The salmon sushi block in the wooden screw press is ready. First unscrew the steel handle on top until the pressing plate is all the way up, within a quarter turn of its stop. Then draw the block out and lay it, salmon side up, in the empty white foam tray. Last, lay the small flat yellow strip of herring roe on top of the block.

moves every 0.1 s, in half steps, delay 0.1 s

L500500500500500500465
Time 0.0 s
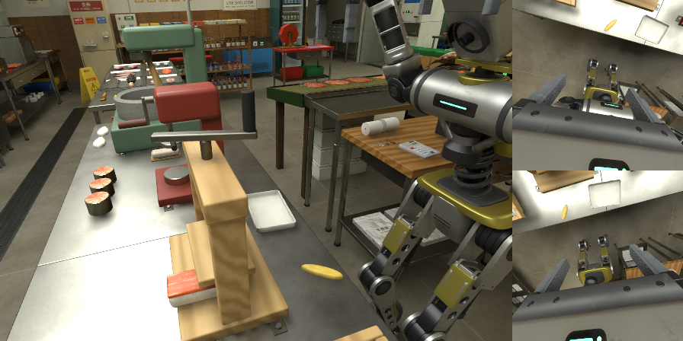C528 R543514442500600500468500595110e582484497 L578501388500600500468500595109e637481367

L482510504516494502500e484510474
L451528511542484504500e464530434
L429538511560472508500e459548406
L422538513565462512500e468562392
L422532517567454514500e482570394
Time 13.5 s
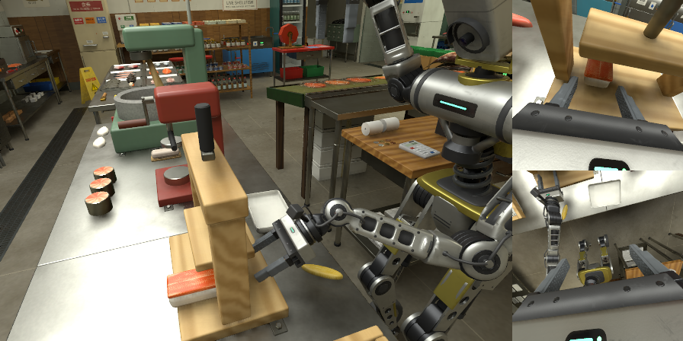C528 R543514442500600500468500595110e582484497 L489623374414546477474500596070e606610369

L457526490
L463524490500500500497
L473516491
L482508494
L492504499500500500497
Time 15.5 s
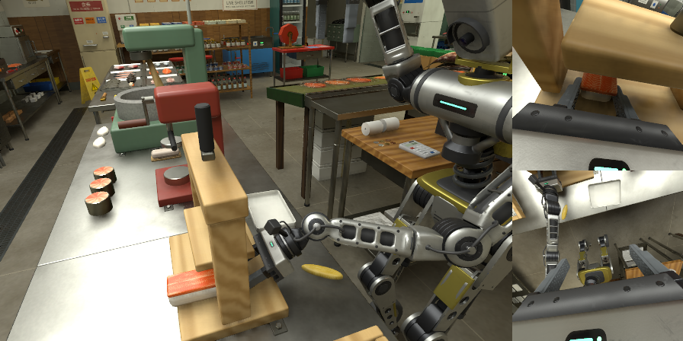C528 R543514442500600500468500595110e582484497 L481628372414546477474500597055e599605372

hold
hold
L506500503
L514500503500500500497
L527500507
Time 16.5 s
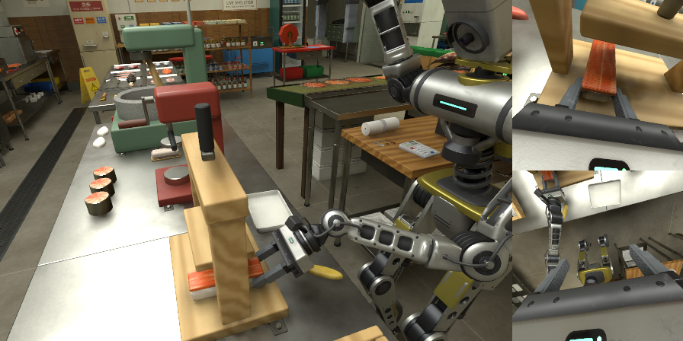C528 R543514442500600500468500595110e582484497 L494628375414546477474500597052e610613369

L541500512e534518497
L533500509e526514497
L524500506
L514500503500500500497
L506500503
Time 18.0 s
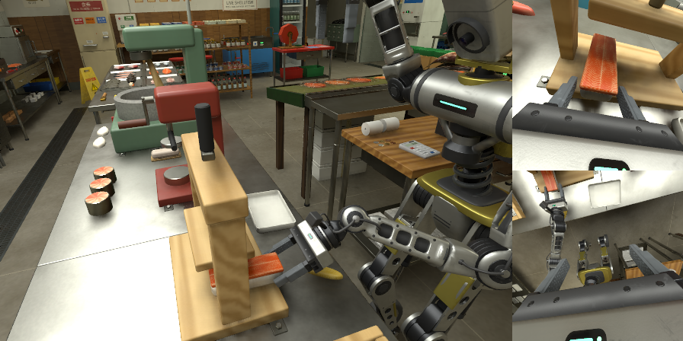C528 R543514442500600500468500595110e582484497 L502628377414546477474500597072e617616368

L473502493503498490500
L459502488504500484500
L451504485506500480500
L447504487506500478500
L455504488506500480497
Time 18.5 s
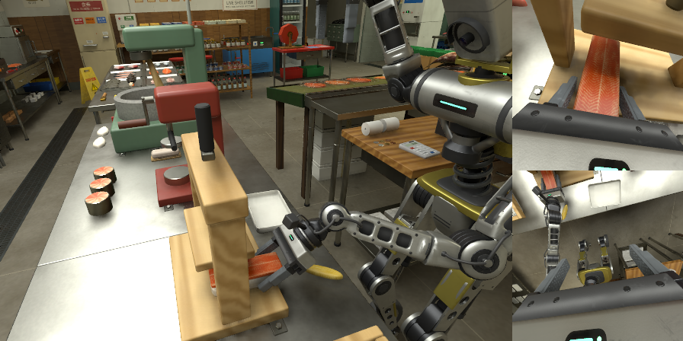C528 R543514442500600500468500595110e582484497 L491629374422559478473500596072e603608370

L471502491503500486500
L484502494503500494497
L494500497500500498500
L498498500500500500497
hold
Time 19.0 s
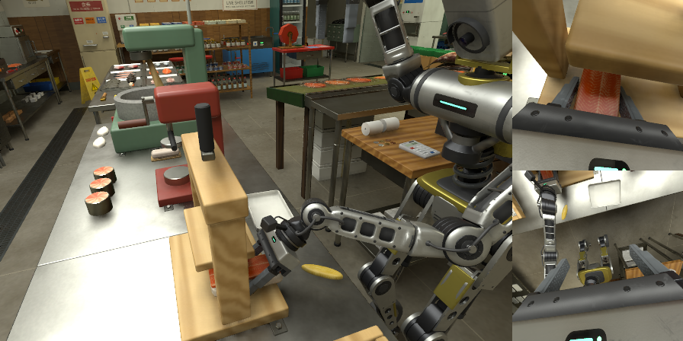C528 R543514442500600500468500595110e582484497 L487629373426564480473500596063e598603371

L500500500500500500497
hold
L500502500500500500497
hold
hold
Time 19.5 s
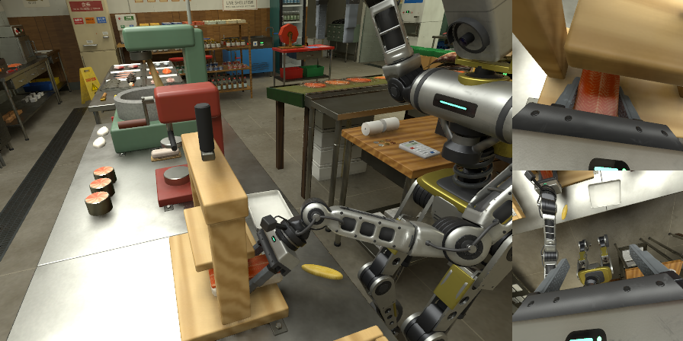C528 R543514442500600500468500595110e582484497 L487629373426564480473500596059e598603371

L502502500500500500497
hold
hold
L500500500500500500497
hold
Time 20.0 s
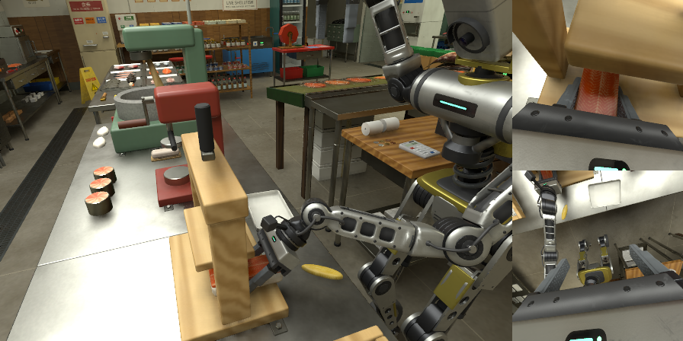C528 R543514442500600500468500595110e582484497 L487629373426564480473500596056e598603371

hold
hold
L502500500500500500497
L506500501
L514500503
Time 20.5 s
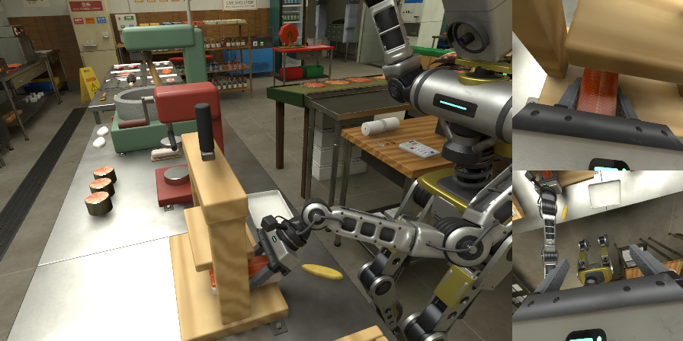C528 R543514442500600500468500595110e582484497 L487629373426564480474500596054e598604371

L518498506
L522496506500500500497
L522490506
L520484506
L518480506
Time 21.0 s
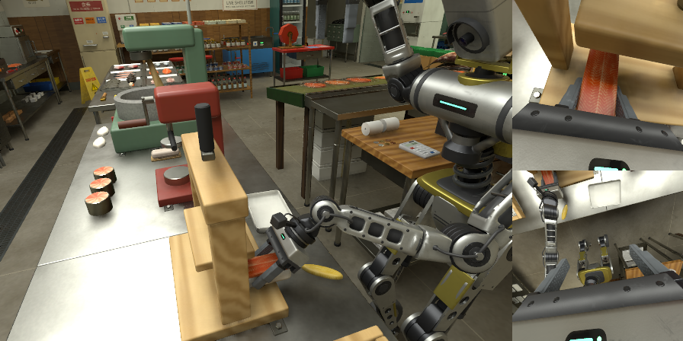C528 R543514442500600500468500595110e582484497 L493627375426564480474500596052e602607370

L514484503
L510488503500500500497
L504492500
hold
L500498500
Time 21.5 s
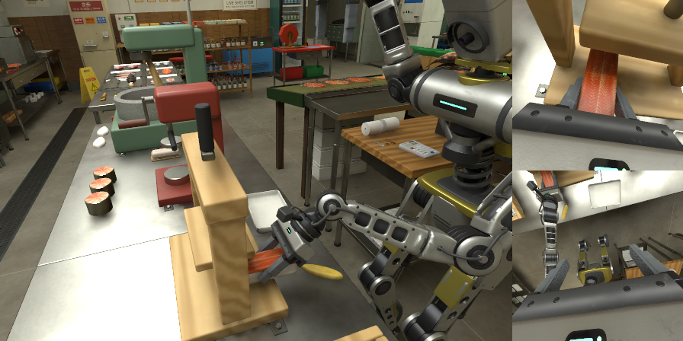C528 R543514442500600500468500595110e582484497 L495625375426564480473500596051e603608369

hold
L502498502
L512492503
L523486508500502500500e513506489
L528486525500510500500e517508488
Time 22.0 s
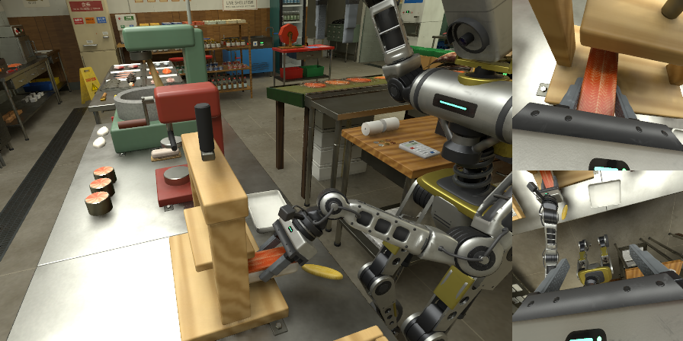C528 R543514442500600500468500595110e582484497 L497624376426564480474500597051e605609368

L524486542500520500500e517510490
L514494562500532500500e511506491
L503498579500544502500
L500500584500548500500
L500500584500550500500
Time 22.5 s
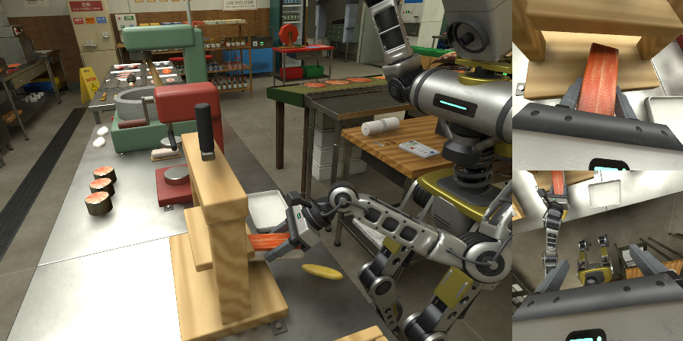C528 R543514442500600500468500595110e582484497 L501623394424564505506500600052e607609366

L500500584500550500500
L502500585500550500500
L502500587500550500500
L502500585500550500500
L504500585502550500500
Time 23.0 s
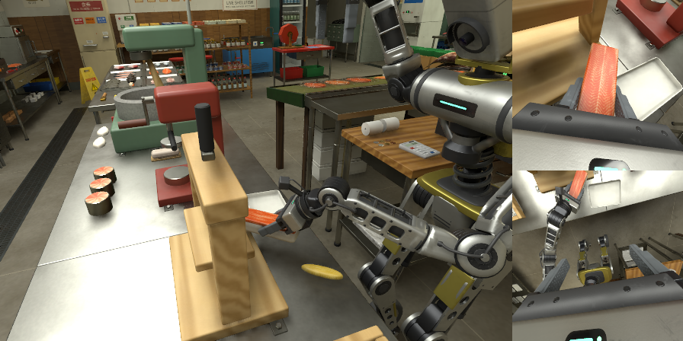C528 R543514442500600500468500595110e582484497 L501624417434565538551500586051e601605366

L506500585502548500500
L506500583500548500500
L506500581500550502500
L506500579500548502500
L507500575500546500500
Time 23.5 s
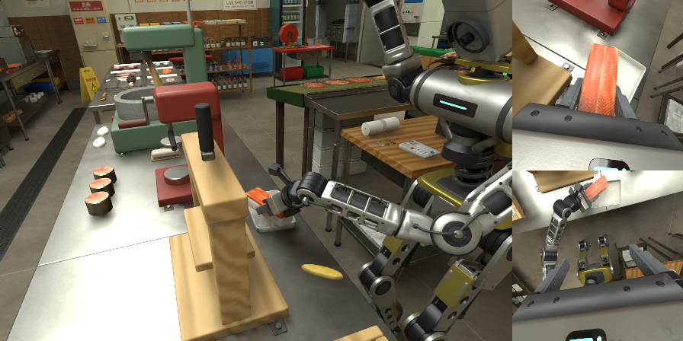C528 R543514442500600500468500595110e582484497 L502624439458564564584500555051e591597375

L506500563500540500500
L505500549500532500500
L505498533500520500500
L504498520500512500500
L501498508
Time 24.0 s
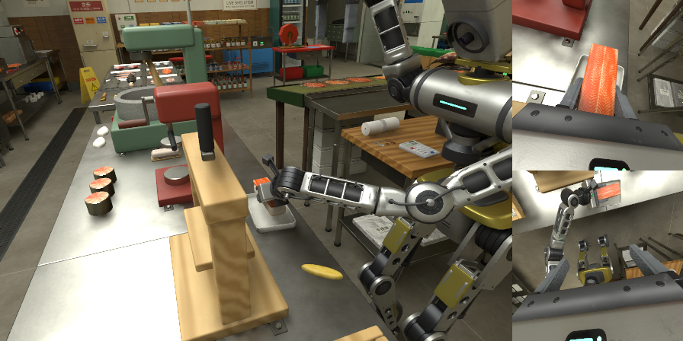C528 R543514442500600500468500595110e582484497 L504625451477564573595500531051e584588386

hold
hold
hold
L498514500
L498530500
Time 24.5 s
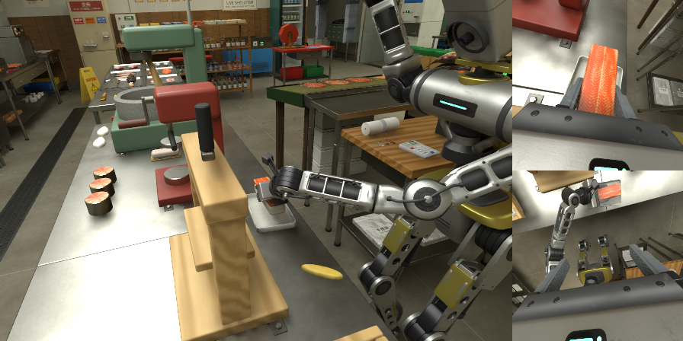C528 R543514442500600500468500595110e582484497 L504626451477564573595500531051e584588387

L500536500500502500500
L500534500
L500528498
L500524500
L500516500
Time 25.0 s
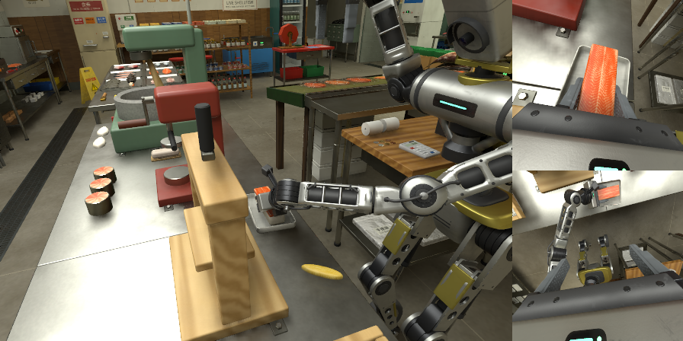C528 R543514442500600500468500595110e582484497 L504634451478564573596500530051e584588391

L500510500500500500527
hold
hold
hold
hold
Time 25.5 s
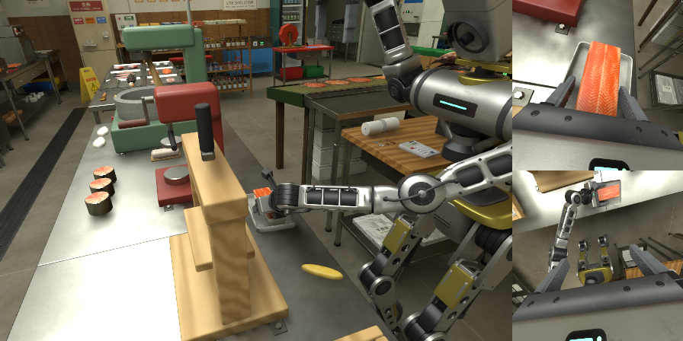C528 R543514442500600500468500595110e582484497 L503636451477564573596500530078e584587391

hold
L503488490
L506470480
L512450463500496500500
L519438450500494500500
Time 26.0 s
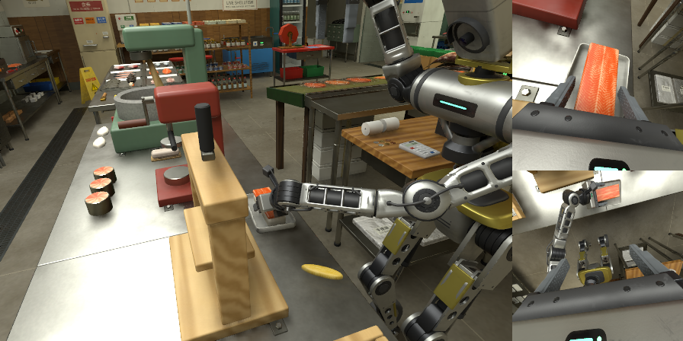C528 R543514442500600500468500595110e582484497 L505629447476564573595500531078e586591384

L531452431496484496500
L540474419495472493466e547538406
L547492412493464493500
L551500406493460491500
L553504405493458491500
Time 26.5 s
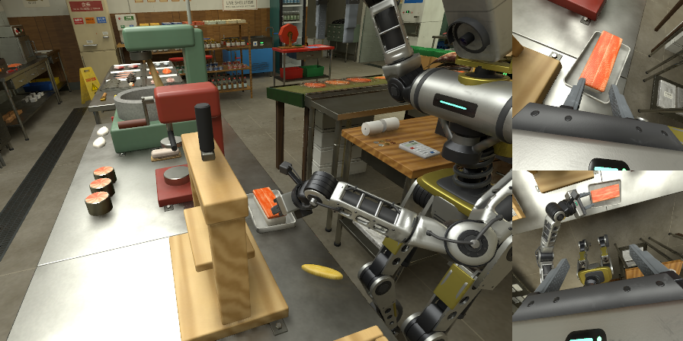C528 R543514442500600500468500595110e582484497 L517623423460570559581498558044e599601360

L554506403493458491500
L552506402491456491500
L552504402491456491500
L551504404493458491500
L549504408493460491500
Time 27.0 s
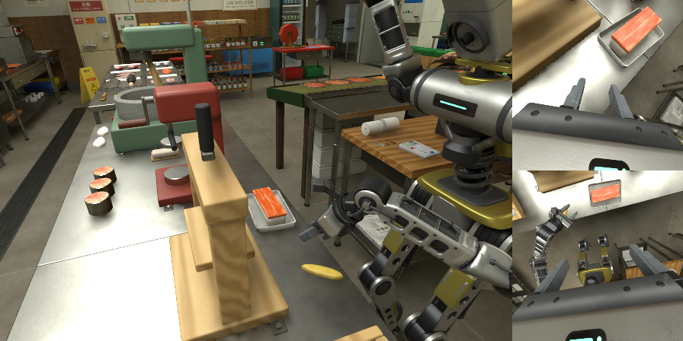C528 R543514442500600500468500595110e582484497 L532623397447577534552498585044e618605345

L541504424493466491500
L532504439495474493500
L522504458496482496500
L515502473496488498500
hold
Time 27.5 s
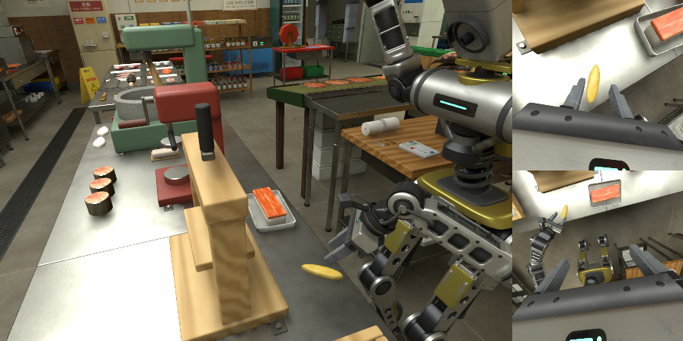C528 R543514442500600500468500595110e582484497 L539624385445581521535500594044e627604338

L500500496
hold
hold
L496514504
L489528507
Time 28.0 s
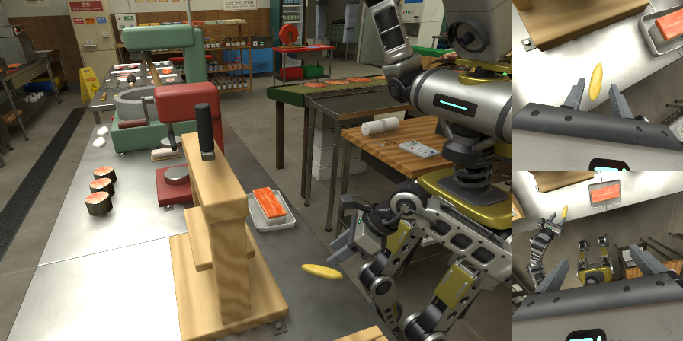C528 R543514442500600500468500595110e582484497 L538625385445581520535500594044e627605339

L485540509
L483544508500498500500
L483544506
L485540507500500500497
L490528503500500500496
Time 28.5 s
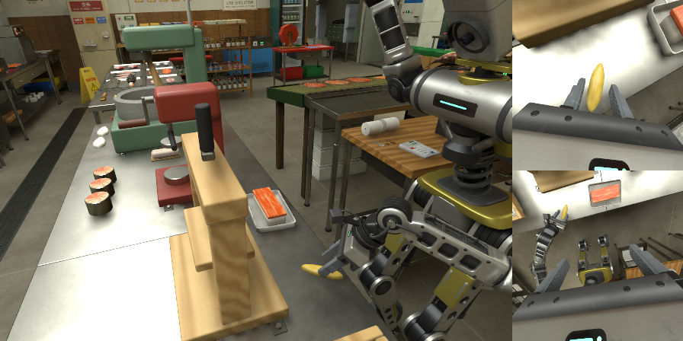C528 R543514442500600500468500595110e582484497 L534636387445581520535500594041e626608343

L494516501500500500497
L498508502
L500504500500500500497
L500500500
L500500500500500500497
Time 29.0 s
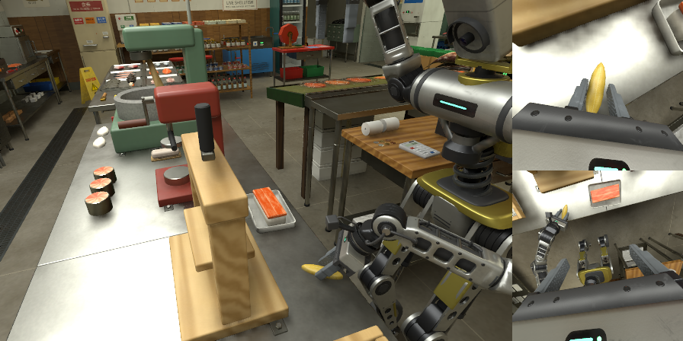C528 R543514442500600500468500595110e582484497 L533639387445581520535500594035e626608344

hold
L500500500500500500497
hold
L500500500500500500497
hold
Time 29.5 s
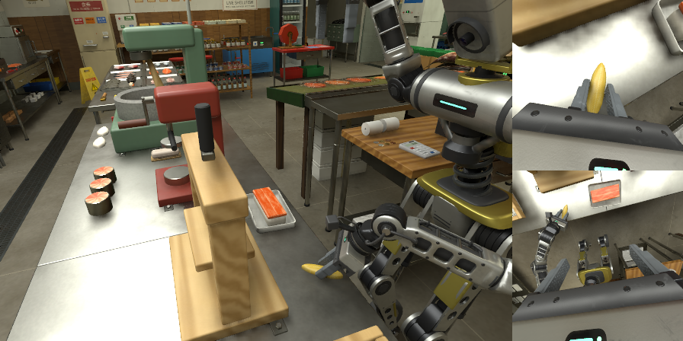C528 R543514442500600500468500595110e582484497 L533639387445581520535500594029e626608344

hold
hold
L504486498
L508470499
L508452501500502500500
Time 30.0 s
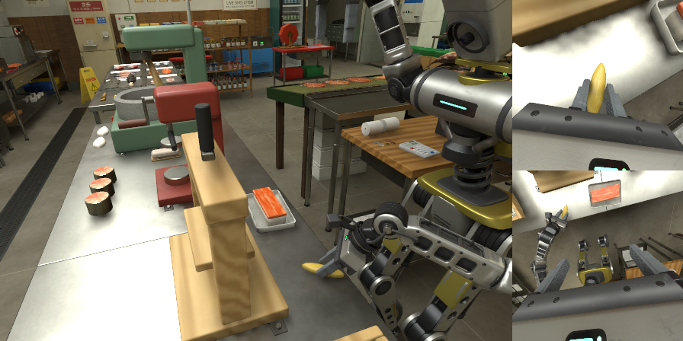C528 R543514442500600500468500595110e582484497 L534636387445581520535500594028e626608343

L505442511500506500500
L491442535500518500500
L474452564500528500500
L462460581500534500500
L458464586500536500500
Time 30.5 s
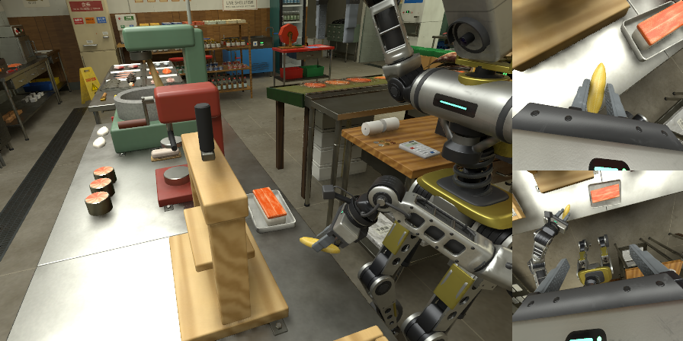C528 R543514442500600500468500595110e582484497 L530622399450581530552500586028e614603346

L456468586500536500500
L455474588500536500500
L455482588502536500500
L455490588502536500500
L455498588500536500500
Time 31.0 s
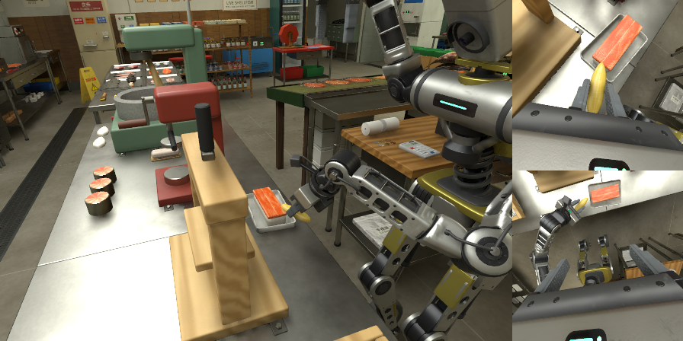C528 R543514442500600500468500595110e582484497 L518616423463581546577500563028e595596360

L455506588500536500500
L456512586500534502500
L458514580500532502500
L465514567500528500500
L473510552502522500500
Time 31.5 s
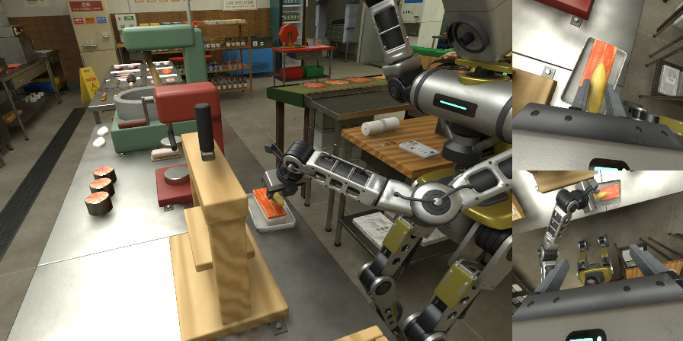C528 R543514442500600500468500595110e582484497 L507619445479581555593499536028e582583383

L483508533500514502500
L488506519500506502500
L493502507
L498500502500500500500
hold
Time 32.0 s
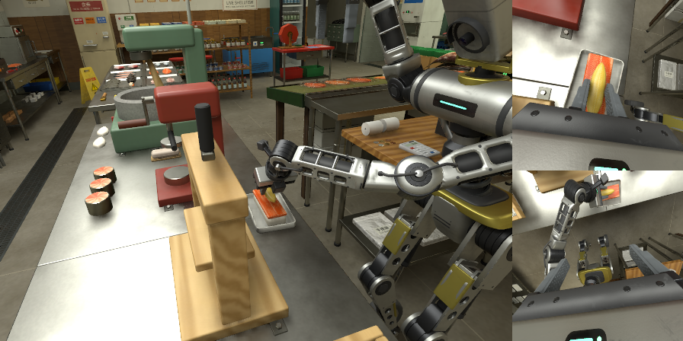C528 R543514442500600500468500595110e582484497 L504620450483581556596500529028e580578391

hold
L500512498
L500526496
L500528498500502500500
L500522500
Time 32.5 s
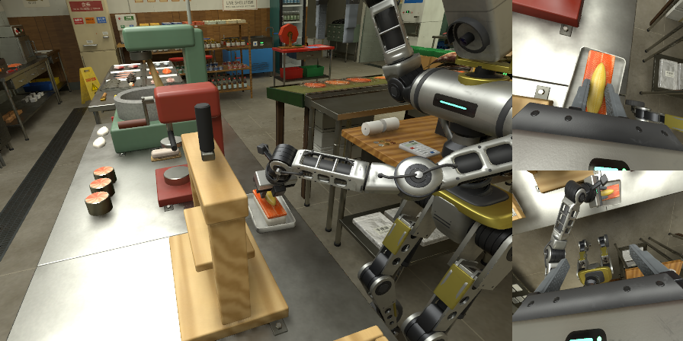C528 R543514442500600500468500595110e582484497 L504624450483581556596500529028e580579392

L500514500
L500508500500500500518
L498504500
hold
hold
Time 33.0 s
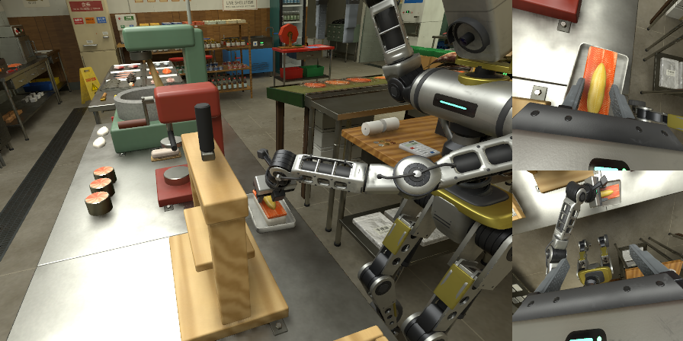C528 R543514442500600500468500595110e582484497 L504626450483581556596500528046e580578393

hold
hold
L502480496
L505460490
L515440485
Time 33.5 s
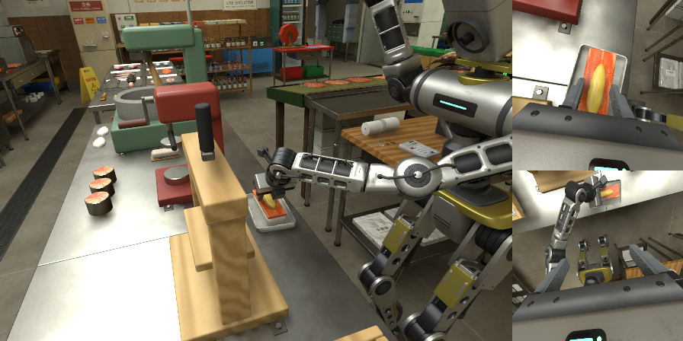C528 R543514442500600500468500595110e582484497 L504622449483581556596500528046e580579390

L526428484
L540426484
L549430487
L549442489
L539456492
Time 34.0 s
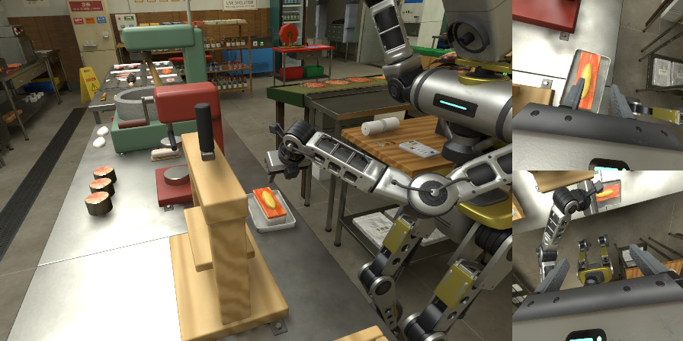C528 R543514442500600500468500595110e582484497 L515603445483581556596501529046e582582378

L527470495
L516480498
hold
hold
L500500500
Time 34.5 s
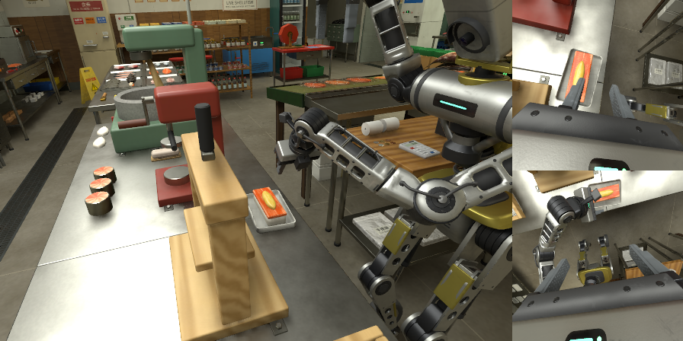C528 R543514442500600500468500595110e582484497 L518599444483581556596500529046e582583375

hold
hold
hold
hold
hold
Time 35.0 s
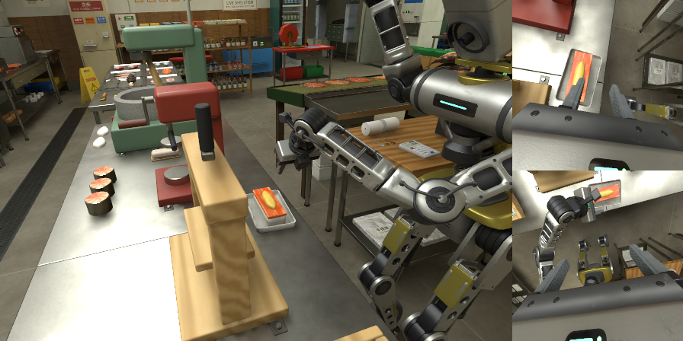C528 R543514442500600500468500595110e582484497 L518599444483581556596500528046e582582375

hold
hold
hold
hold
hold
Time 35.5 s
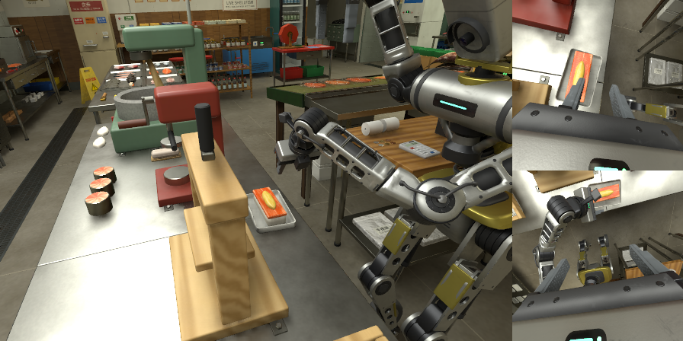C528 R543514442500600500468500595110e582484497 L518599444483581556596500528046e582582375

hold
hold
hold
hold
hold
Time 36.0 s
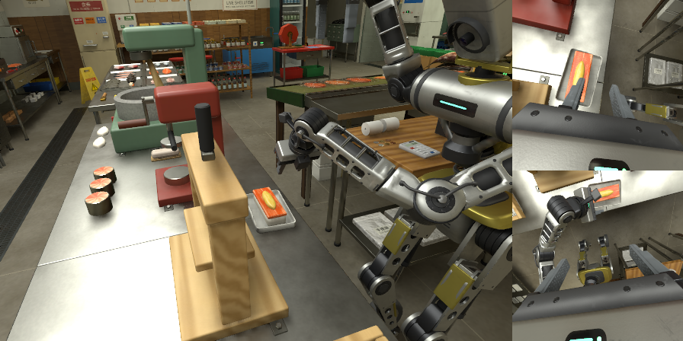C528 R543514442500600500468500595110e582484497 L518599444483581556596500528046e582582375

done
